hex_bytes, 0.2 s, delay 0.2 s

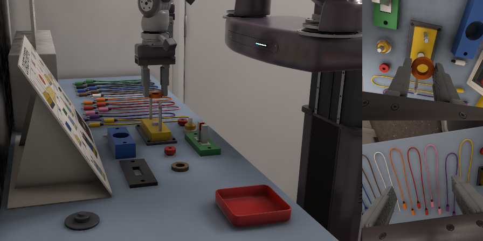R -55 205 1493, 0 100 0, 33 0 -94, 94. L -63 290 1193, 1 100 -1, -96 0 -28, 37. Base. Camera 1264, 0 29 96, 100 -1 0

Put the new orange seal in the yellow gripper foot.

7FB80380080080080000080580A9438008008009DD800800800
